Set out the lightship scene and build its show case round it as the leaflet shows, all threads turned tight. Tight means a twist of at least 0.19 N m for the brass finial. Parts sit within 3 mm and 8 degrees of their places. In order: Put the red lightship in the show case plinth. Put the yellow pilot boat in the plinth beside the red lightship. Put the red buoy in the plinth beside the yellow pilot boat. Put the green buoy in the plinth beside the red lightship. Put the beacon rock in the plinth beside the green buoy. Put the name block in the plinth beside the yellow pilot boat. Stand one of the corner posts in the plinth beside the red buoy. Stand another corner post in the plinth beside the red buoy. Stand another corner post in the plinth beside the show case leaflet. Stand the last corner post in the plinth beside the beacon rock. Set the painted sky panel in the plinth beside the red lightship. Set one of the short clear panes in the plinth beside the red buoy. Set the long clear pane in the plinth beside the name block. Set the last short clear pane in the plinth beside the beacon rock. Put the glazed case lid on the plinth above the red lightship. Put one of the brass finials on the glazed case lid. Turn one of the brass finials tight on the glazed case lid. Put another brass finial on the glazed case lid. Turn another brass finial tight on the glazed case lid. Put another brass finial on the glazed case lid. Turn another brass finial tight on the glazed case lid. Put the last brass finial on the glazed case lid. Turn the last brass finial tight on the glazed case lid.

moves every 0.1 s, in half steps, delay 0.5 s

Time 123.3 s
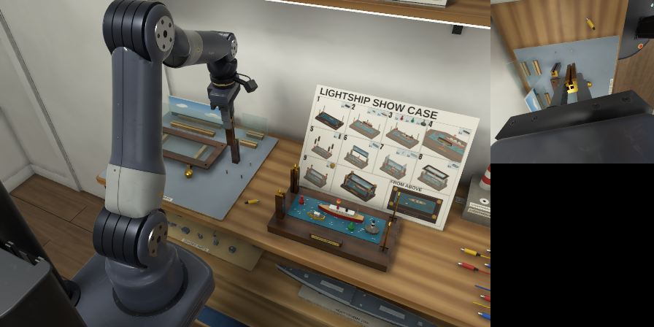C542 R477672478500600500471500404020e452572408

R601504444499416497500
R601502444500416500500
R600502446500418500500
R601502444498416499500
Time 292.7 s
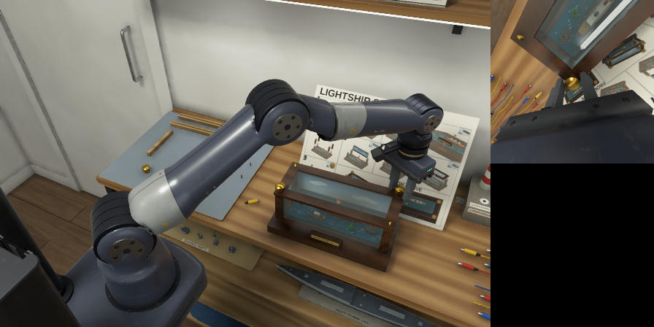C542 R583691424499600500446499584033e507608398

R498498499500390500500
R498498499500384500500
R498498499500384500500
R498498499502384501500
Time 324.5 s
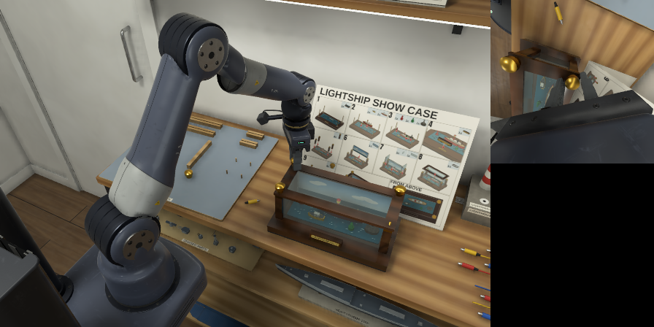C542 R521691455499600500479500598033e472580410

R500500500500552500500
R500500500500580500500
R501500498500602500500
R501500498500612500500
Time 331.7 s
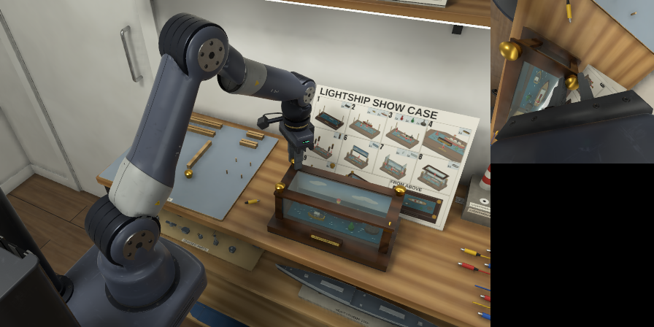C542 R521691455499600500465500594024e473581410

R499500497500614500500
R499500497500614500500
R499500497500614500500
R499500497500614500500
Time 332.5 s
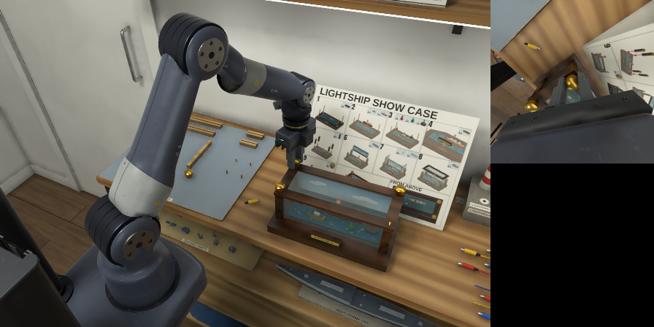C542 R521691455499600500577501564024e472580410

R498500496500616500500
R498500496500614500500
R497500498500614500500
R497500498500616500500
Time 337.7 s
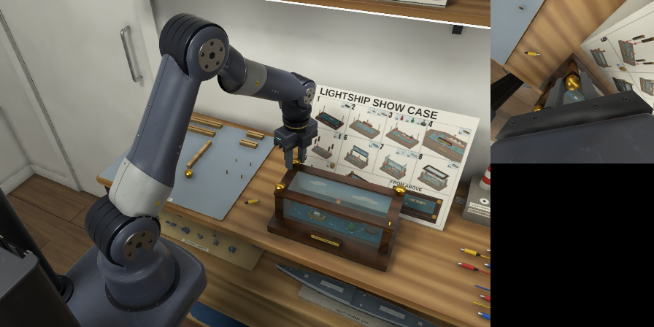C542 R521691455499600500581501558033e473581410

R499498497500586500500
R499498497498602499500
R499498497498606499500
R499498497500606500500
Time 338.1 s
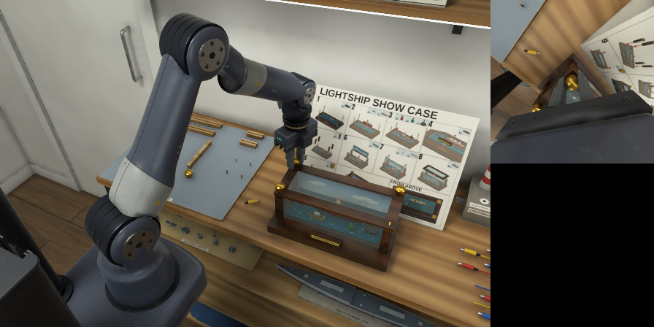C542 R521691455499600500580501560024e473581410

R498498496500608500500
R498498496500606500500
R498498496500606500500
R497498498500608500500
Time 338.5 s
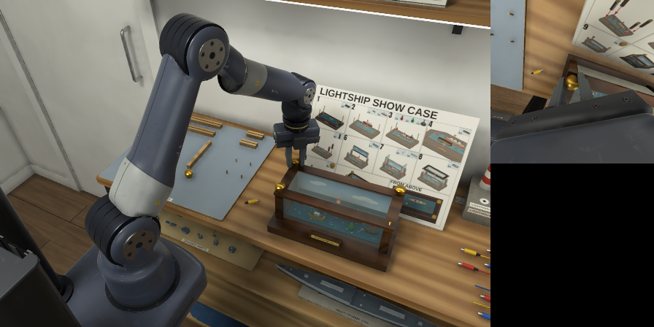C542 R521691455499600500600501504024e473581410

R497498498500608500500
R497498498500608500500
R497498498500606500500
R497498498500592500500
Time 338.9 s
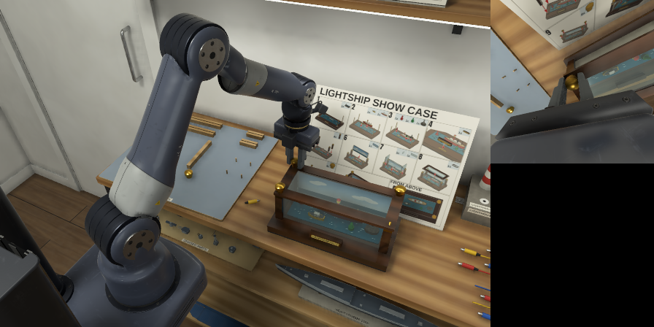C542 R522691455499600500572501431024e473581410

R497498498500568500500
R497498498500542500500
hold
R497498498500504500500
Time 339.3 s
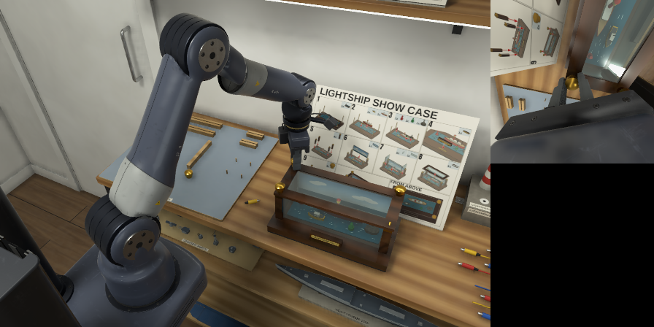C542 R522691455499600500509501400024e473581410

hold
hold
R497498498500522500500
R497498498500540500500
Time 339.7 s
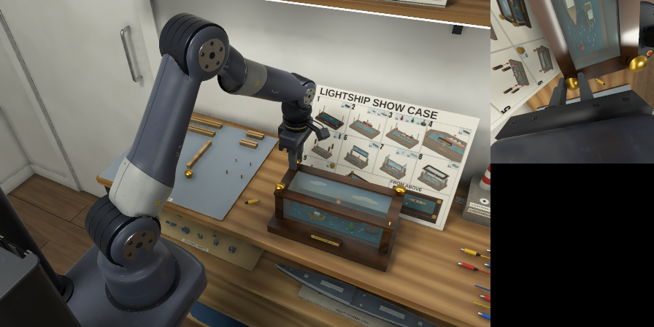C542 R522691455499600500448500414024e473581410

R498498499500530500500
hold
hold
R498498499500524500500
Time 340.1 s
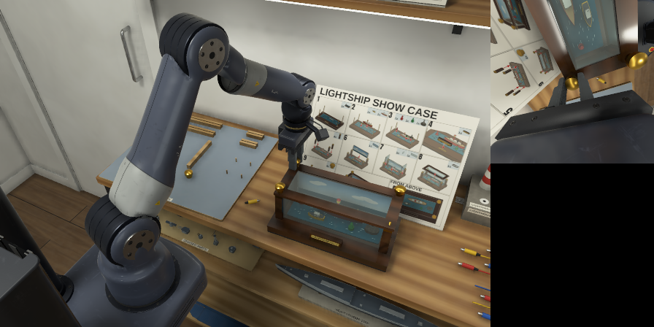C542 R522691455499600500447500415024e473581410

R498498499500542500500
R498498499500532500500
hold
R498498499
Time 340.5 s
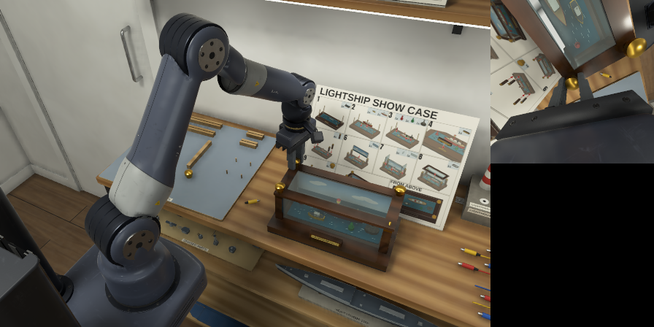C542 R522691455499600500432500427024e473581410

hold
R498498499500502500510
hold
hold
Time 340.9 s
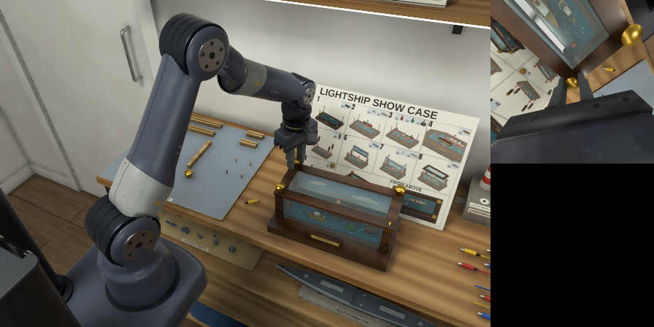C542 R522691455499600500419500441024e473581410

hold
R499496497
R499480497
R497464498500498500500
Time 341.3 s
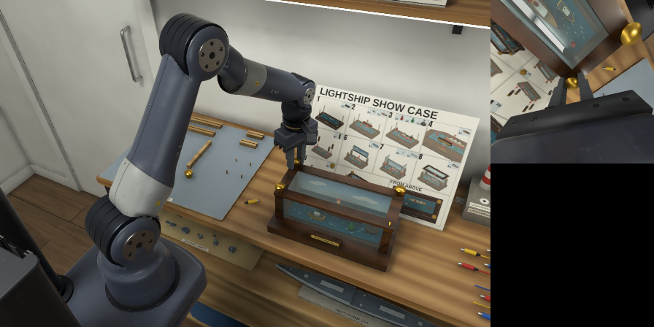C542 R521691455499600500418500442028e473581410

R486452504500490500500
R469450510500478500500
R444478517500460500500
R423510523500444500503
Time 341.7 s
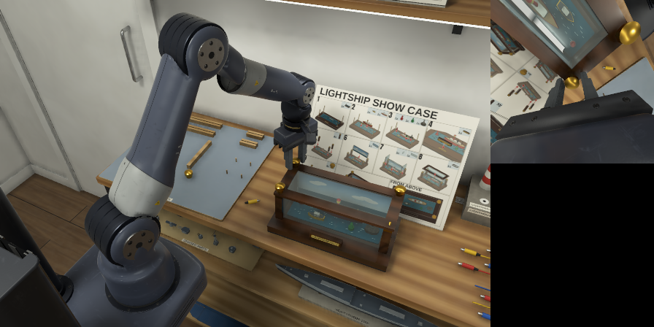C542 R521691455499600500418499443034e472580410

R405530529500430500500
R393536534500422500500
R390538536499420502500
R388538535499418502500
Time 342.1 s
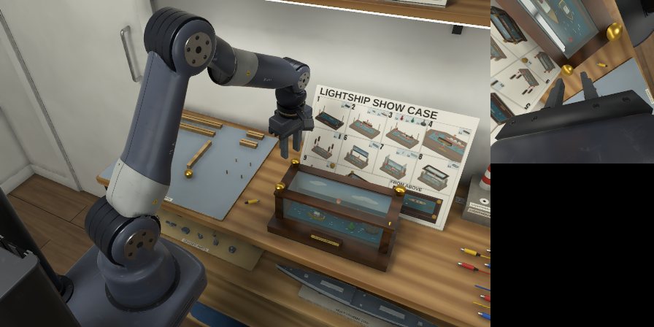C542 R517681457500600500426500433034e468577407

R388540535502416501500
R388538535502416501503
R391538535501418503500
R388540535501418503500
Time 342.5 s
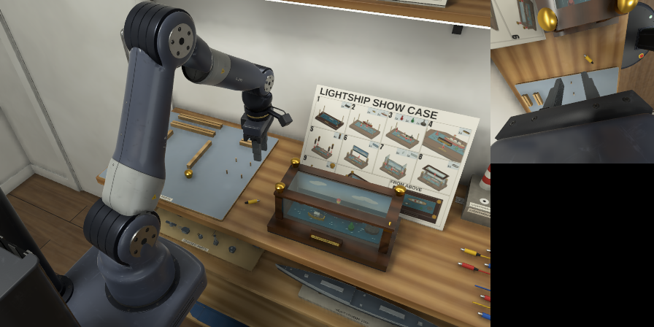C542 R495688463500600500471500404037e459574410

R393538534502422501500
R403534530500428500500
R422528525499442502500
R444524519501458503500
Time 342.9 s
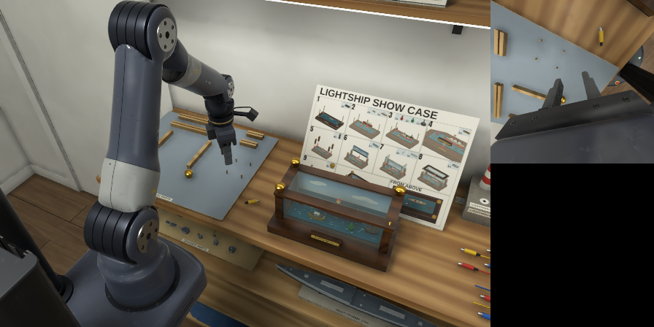C542 R470697471500600499534499406040e451575417

R467526509501474503500
R486526504502488501500
R497516501
hold
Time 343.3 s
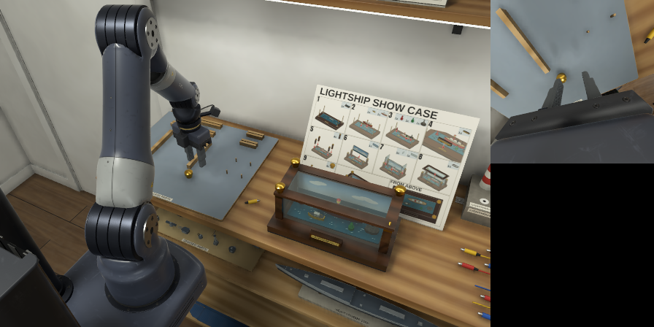C542 R448705478500600499580499440040e441579426

hold
hold
hold
hold
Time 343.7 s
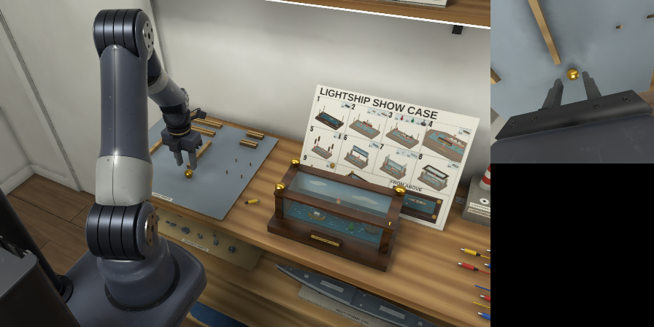C542 R441711480500600499589500455040e437583431

R502498497
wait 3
R501500498
hold
hold
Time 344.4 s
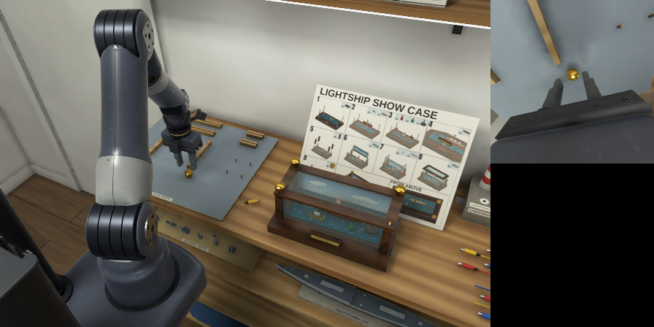C542 R441711480499600500589500454040e437583431

R501498498
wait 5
R501510498
R499520497
R499526497
R500528496
R501526498
R501520498
R501510498
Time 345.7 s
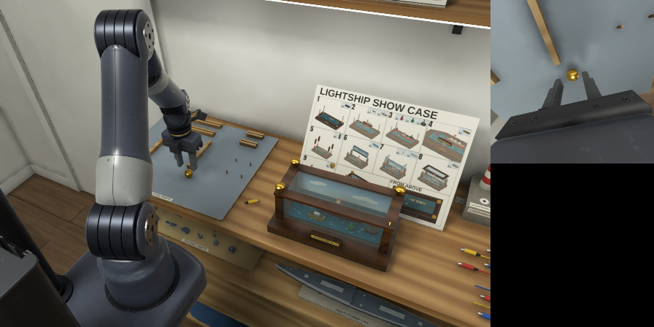C542 R442712480499600500589500454040e437584432

hold
hold
R501498498500500500460
hold
